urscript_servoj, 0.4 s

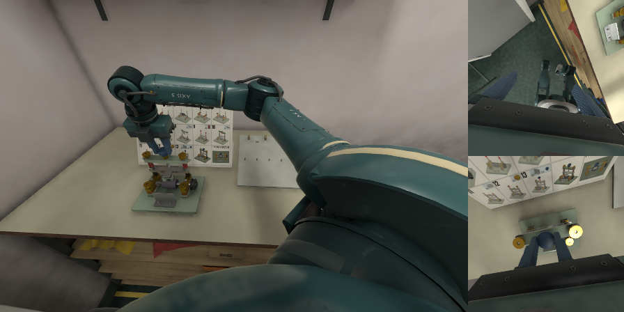R joints 94 30 -84 86 -98 99 100, 537 -152 1021, 14 -12 -98, -70 -71 -1, 31. L joints 137 50 -99 121 130 -98 72, 304 177 1164, 0 0 -100, 0 -100 0, 110. Torso joints 387. Base. Head -42 40. Camera 92 -57 1325, 57 -51 -64, -67 -74 0
servoj([1.6339, 0.5151, -1.4638, 1.4959, -1.7066, 1.7330, 1.7420]) # right
rq_move(182) # right
servoj([2.3953, 0.8711, -1.7262, 2.1153, 2.2705, -1.7092, 1.2553]) # left
rq_move(0) # left
set_torso([0.387])
set_base([0.000, 0.000, 0.0000])
set_head([-0.7348, 0.6970])

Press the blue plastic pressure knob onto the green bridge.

servoj([1.6399, 0.5129, -1.4572, 1.4909, -1.6923, 1.7447, 1.7389]) # right
rq_move(255) # right
servoj([2.3971, 0.8726, -1.7253, 2.1176, 2.2716, -1.7096, 1.2563]) # left
set_base([0.000, 0.000, -0.0004])
set_head([-0.7322, 0.6977])
